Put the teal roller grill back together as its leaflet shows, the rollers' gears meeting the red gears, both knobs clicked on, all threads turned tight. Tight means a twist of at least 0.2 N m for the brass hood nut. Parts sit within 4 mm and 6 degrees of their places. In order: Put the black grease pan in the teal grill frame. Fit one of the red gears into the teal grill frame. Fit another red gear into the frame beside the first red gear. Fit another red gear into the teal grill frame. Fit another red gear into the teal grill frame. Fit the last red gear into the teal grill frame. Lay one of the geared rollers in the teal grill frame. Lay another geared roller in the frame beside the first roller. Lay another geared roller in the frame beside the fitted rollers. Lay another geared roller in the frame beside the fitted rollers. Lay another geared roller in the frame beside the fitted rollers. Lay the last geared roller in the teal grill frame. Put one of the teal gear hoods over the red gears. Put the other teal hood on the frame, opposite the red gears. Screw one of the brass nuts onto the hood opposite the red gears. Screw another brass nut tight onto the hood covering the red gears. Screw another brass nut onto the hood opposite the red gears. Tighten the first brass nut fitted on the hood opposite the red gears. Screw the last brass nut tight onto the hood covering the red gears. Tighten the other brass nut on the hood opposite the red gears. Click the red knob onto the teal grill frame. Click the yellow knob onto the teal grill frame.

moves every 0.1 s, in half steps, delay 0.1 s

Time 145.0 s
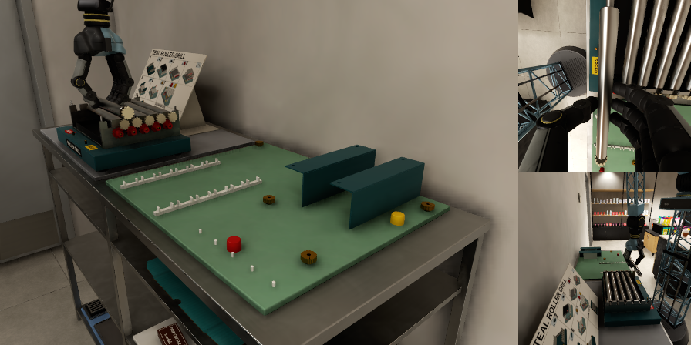C521 R400546510500600497577502564020t500477676i530521678m500521678r470521678e398361523

R458494551516498476500e377504543
R453492557517498475500e373506538
R449492561518500473500e373510532
R446496564518500473500e377516528
R440502575518500473500e385524524
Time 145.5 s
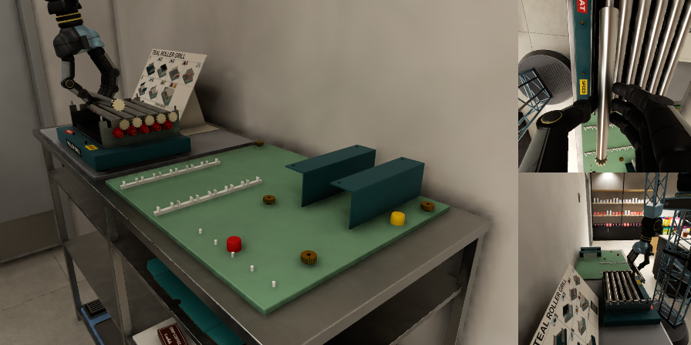C521 R389545524521597512574476562020t500477676i530520678m500521678r470521678e368363532

R443514570517500478500e408534523
R458528551510498485500e436544521
R480532525507498492500e466542518
R495522509e488528511
R499510502e499512504
